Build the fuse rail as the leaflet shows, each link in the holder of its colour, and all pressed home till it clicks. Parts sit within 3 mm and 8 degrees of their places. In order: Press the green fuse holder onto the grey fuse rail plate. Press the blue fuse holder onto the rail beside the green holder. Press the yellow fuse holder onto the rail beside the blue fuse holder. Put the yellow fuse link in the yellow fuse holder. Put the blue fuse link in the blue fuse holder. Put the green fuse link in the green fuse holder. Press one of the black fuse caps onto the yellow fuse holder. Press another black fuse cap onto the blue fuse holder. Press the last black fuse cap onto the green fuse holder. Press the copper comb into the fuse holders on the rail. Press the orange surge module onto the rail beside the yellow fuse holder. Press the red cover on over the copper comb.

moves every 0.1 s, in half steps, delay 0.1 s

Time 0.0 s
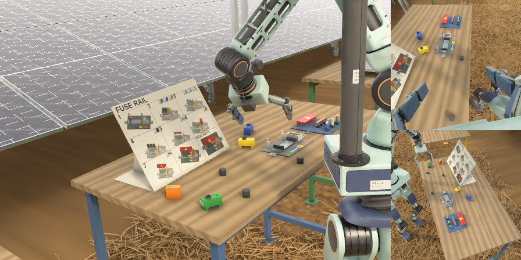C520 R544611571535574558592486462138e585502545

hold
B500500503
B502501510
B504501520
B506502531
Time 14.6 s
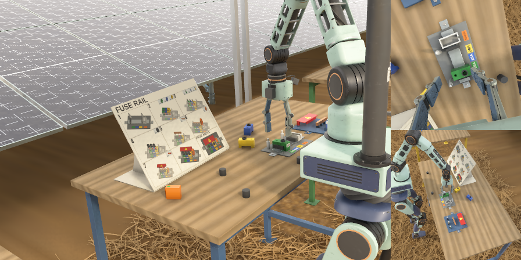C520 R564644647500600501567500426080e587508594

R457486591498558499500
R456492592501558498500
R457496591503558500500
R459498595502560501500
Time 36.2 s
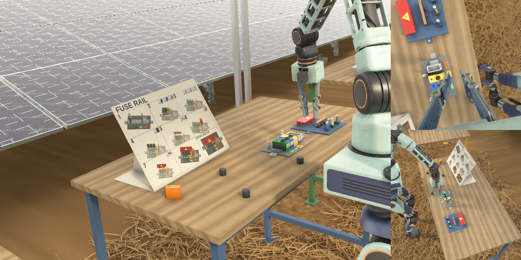C520 R596629643511598514579500439028e604504566

R564500591530492478500
R564504591530492478500
R561506591530492478500
R563510592532492479500
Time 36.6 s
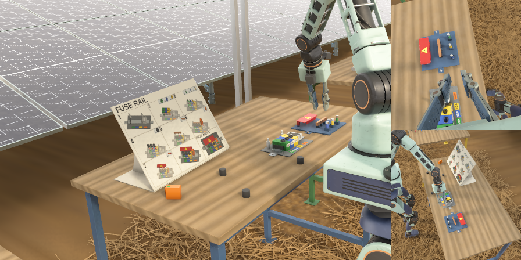C520 R609629662525590535582500443028e601508571

R562514589530492481500
R559520584529492482500
R550526572525494484500
R535530553520496488500
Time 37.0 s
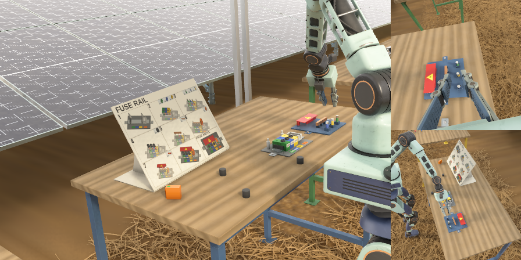C520 R622633681533577554586500448028e590517580

R519528530513496493500
R505522514
R503512502
hold
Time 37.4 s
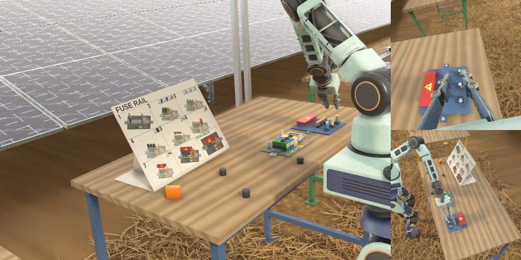C520 R626638687535571561587500450028e575529585

R500502500
hold
hold
hold
R502520497
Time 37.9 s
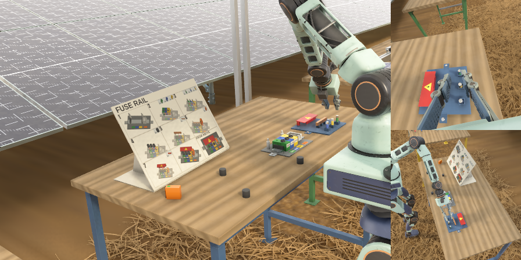C520 R626638687535571561587500450028e573530585

R502540497501502498500
R500550497
R498544499
R503532500500500500500
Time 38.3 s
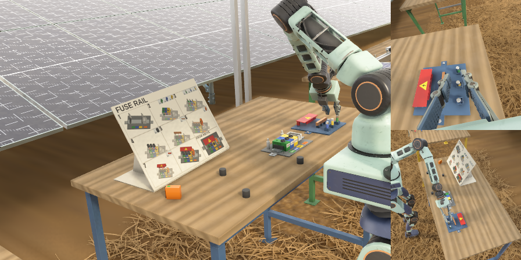C520 R626644687536571561586499449028e567538588

R502522501
hold
hold
hold
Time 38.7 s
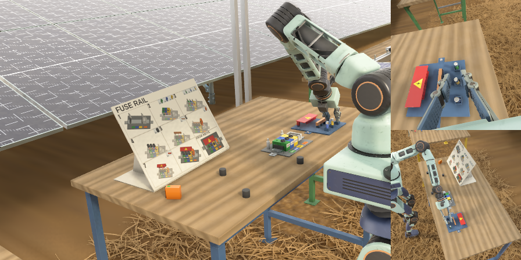C520 R626650687536571561586499449028e564544589

hold
R500500500500500500472
hold
hold
hold
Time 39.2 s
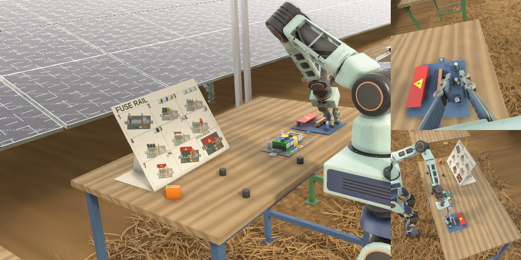C520 R626650687536571561586499450019e564544589

hold
hold
hold
hold
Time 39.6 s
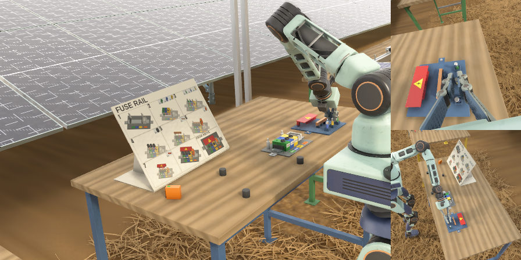C520 R626650687536571561586499450009e564544589

R500476500
R495450496500498500500
R475436480500490500500
R454438461500482500500
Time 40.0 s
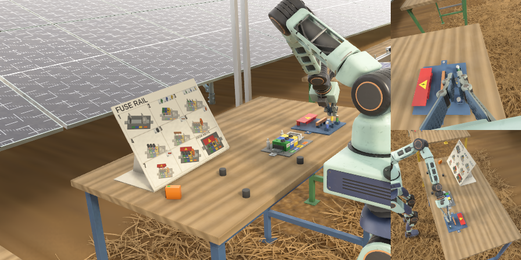C520 R625643686535571561587499451009e566539587

R434452448498474499500
R422470441498468499500e453470433
R418482439500466500500
R417488437500466500500
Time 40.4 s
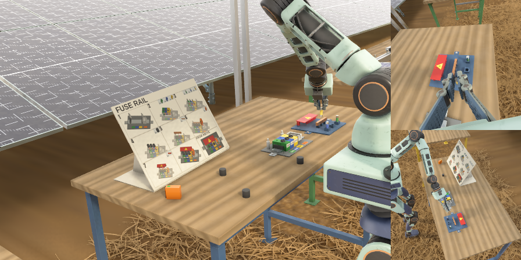C520 R610634674522571567595499470009e559529573

R415492436500464500500
R417494437500466500500
R418500439499466502500
R421506438499466502500
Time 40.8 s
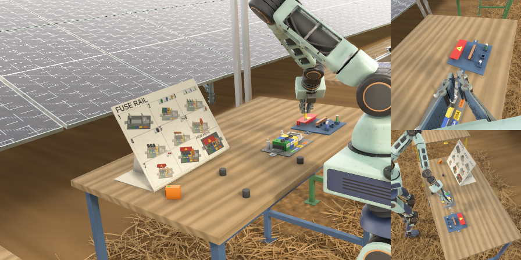C520 R592632660504571571600499496009e549527559

R432512447500472500500
R447518461500478500500
R469522478500486500500
R487522490
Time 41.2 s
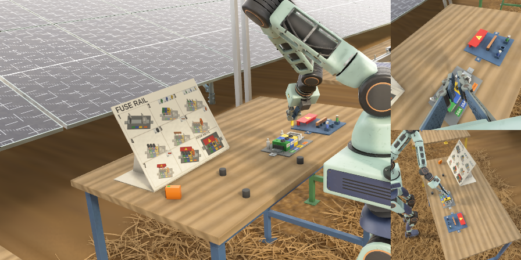C520 R578635650490571570599499515009e544527551

R495514496499498502500
hold
hold
hold
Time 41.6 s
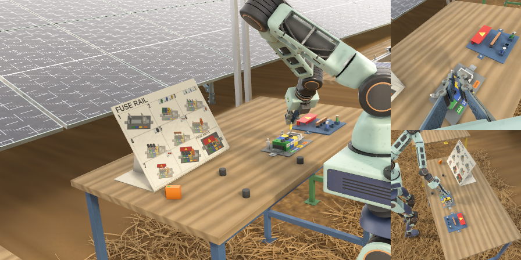C520 R578638649488571569599500517009e543530551

hold
hold
hold
R499500502
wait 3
R500506500
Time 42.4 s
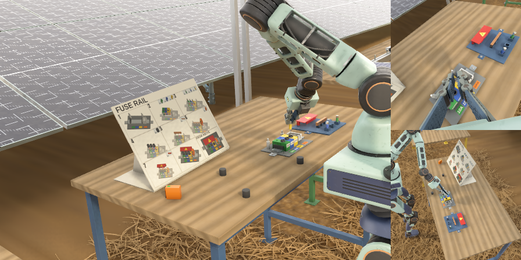C520 R577638649488571569599500517009e543530551

R500512500
R500520500501500498500
R501524498
R501530498
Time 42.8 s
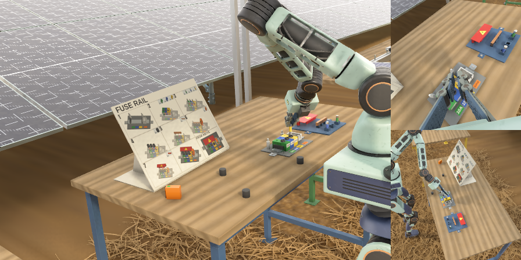C520 R577640649489571570599499517009e541532552

R502532501
R500530503
R500524500
R500514500
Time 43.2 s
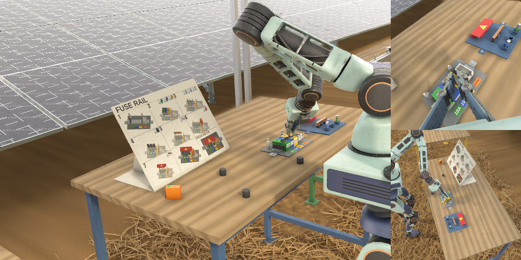C520 R577647649489571570599499517009e538539555

hold
hold
R500502500498500499510
R500500500498500499508
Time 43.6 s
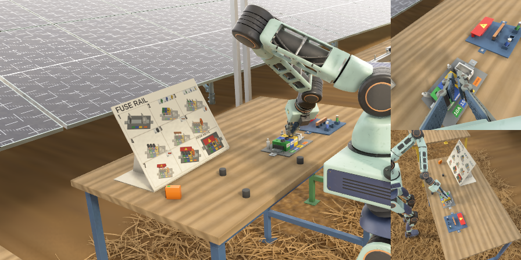C520 R577648649489571570599499517009e537541556

hold
hold
hold
hold
R500476500
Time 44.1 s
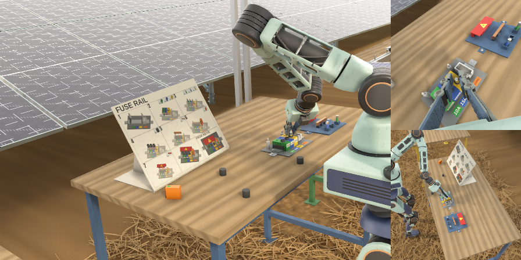C520 R577648649489571569599499517017e537541556

R505450504500500500511
R528442519500506500500
R554448538499514502500
R572462551499518502500
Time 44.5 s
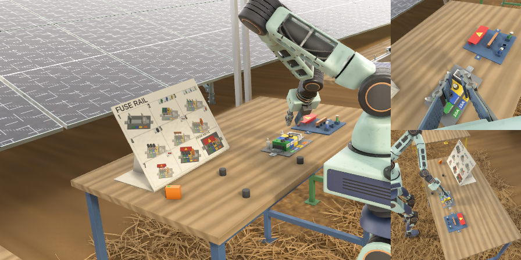C520 R582638652491571570599499514027e542532554

R582476557500520500500
R587488561500520500500
R587494561500522500500
R587498558500522500500
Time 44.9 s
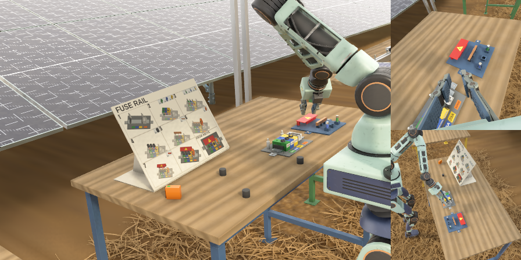C520 R600634665501572570600499499028e552528565

R582502554500520500500
R570510547498516499500
R553518536498512499500
R530522521500508500500
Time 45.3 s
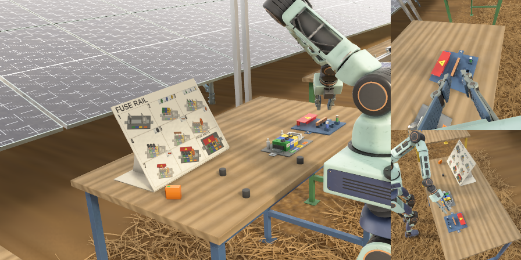C520 R616635676511572568599499485028e561530577

R514520508
R503512502501502498500
R500504500
hold
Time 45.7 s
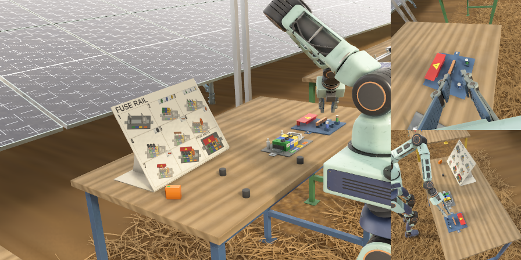C520 R619638678513572568598499482028e562534581

hold
R500520500
R500540500
R500548500
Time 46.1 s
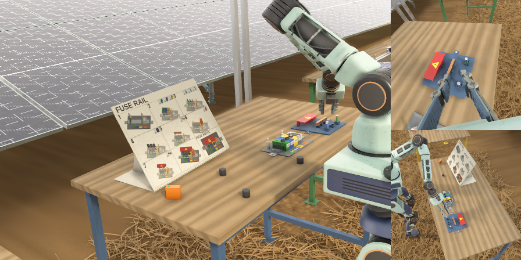C520 R619641678513572568598499482028e561536582

R500542500
R500530500
R500520500
R501510498
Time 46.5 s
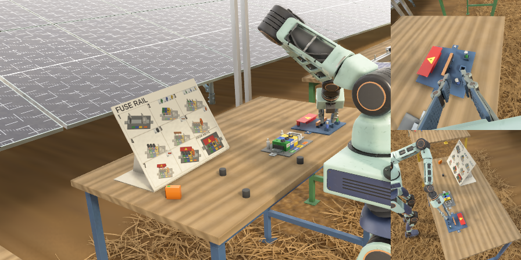C520 R619650678513572568598499482028e558545585

hold
hold
hold
R500500500502500501472
hold
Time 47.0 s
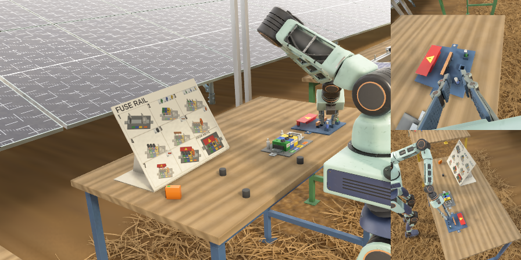C520 R619650678513572568598499482028e558546586

hold
hold
hold
hold
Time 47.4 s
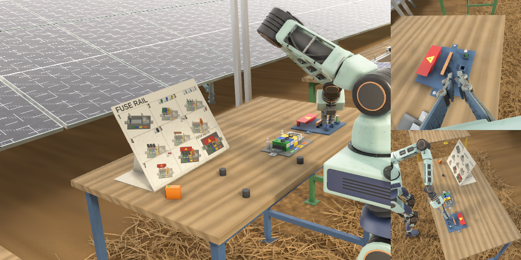C520 R619650678513572569598499482009e557547586

hold
hold
R500476500
R496452499
R477438484497494500500
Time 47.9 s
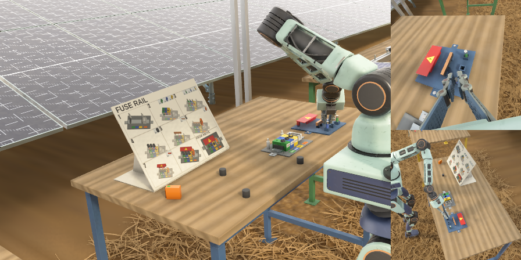C520 R619649678513571569598499482009e558545585

R456438468497490500500
R437450454500486500500
R426468445500484500500e466466433
R420482443500482500500e462476432
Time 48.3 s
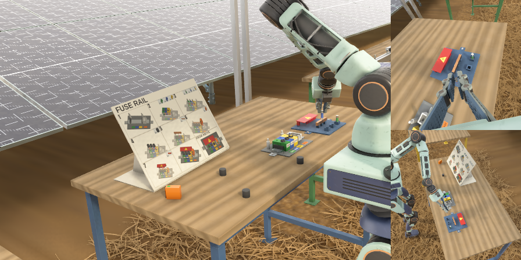C520 R611636672508572569599499489009e558531574

R417488440500482500500e469476433
R419492442500482500500
R419494442500482500500
R420500443500482500500
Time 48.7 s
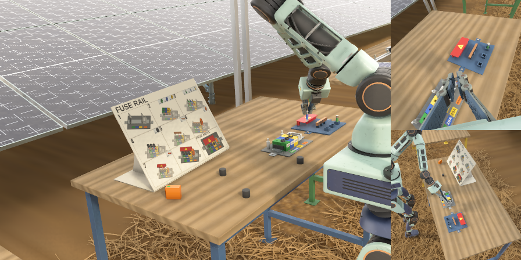C520 R593633659499572570600499502009e550526559

R423504445499484502500
R436512452499486502500
R453518466500490500500
R472522481500494500500
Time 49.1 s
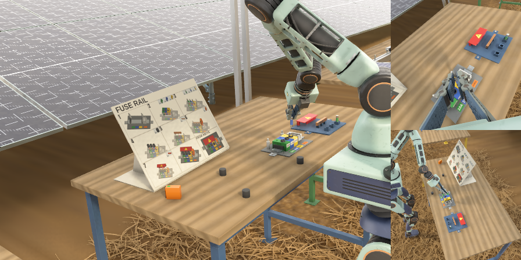C520 R577633646491572569599499514009e545524546

R489520491
R497512498499498502500
hold
hold
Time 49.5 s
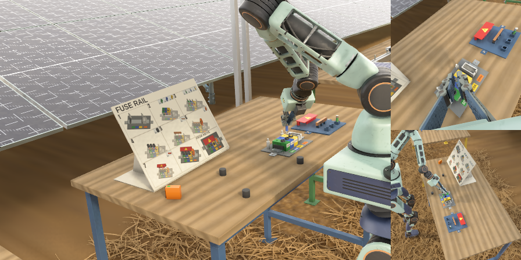C520 R573637644489572569599500517009e542528545

hold
R500508500501500498500
R499514502
R499520502
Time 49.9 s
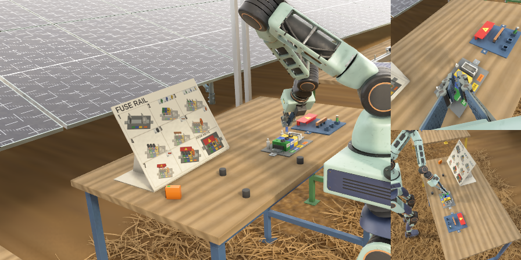C520 R573639644489572569599499517009e541528545

R500524500
R501528498
R501532498
R499532502
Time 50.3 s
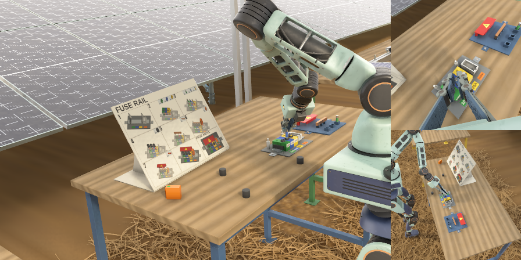C520 R573644644489572569599499517009e538534547

R500526503
R500514500
hold
hold
